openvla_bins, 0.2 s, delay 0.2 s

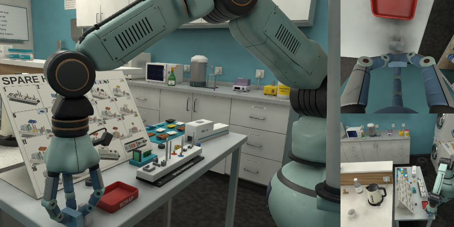R -178 178 494, -5 98 22, 52 21 -83, 17, tips 0 -16 145, 13 6 144, -17 9 146. Base. Camera 327, 4 -98 -22

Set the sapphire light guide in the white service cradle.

135 110 134 127 148 133 4 128 128 128 128 128 128 128 128 128 128 128 128
